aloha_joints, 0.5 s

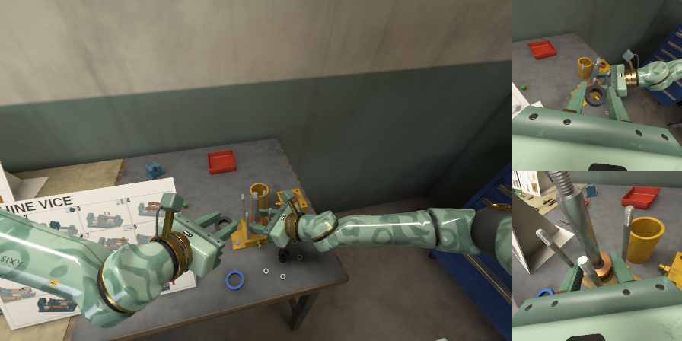R joints 52 48 -90 106 -4 -23 -103, 477 -99 83, 62 62 -49, 71 -71 0, 48. L joints 99 28 -126 137 16 -70 -57, 389 -9 230, 62 -62 -48, -71 -70 0, 36. Torso joints 399. Base. Head -13 44. Camera 127 -18 621, 71 -16 -69, -22 -98 0
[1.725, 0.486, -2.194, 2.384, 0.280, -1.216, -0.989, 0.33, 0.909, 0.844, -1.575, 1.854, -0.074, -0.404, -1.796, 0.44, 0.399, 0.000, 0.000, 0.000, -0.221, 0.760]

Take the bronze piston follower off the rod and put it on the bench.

[1.724, 0.487, -2.194, 2.384, 0.279, -1.216, -0.988, 0.00, 1.203, 0.935, -1.703, 2.080, 0.233, -0.544, -1.834, 0.35, 0.400, 0.000, 0.000, 0.000, -0.221, 0.760]
